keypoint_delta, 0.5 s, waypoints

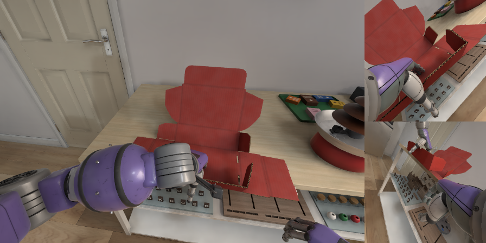R 292 502 137, -19 94 29, -52 -35 78, 32, tips 15 24 124, 21 70 125, 4 70 125, -12 70 122. L 43 423 278, 1 100 3, -39 3 -92, 96, tips 15 12 123, 21 -106 124, 4 -105 125, -13 -107 121. Base. Camera 1197, 0 59 80, 100 0 0

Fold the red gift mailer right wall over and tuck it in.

R504505554500501501500501501t500499500i500500500m500500500 L500507504498497497498504487t500499500i500500500m500496501r499501501 B500500500
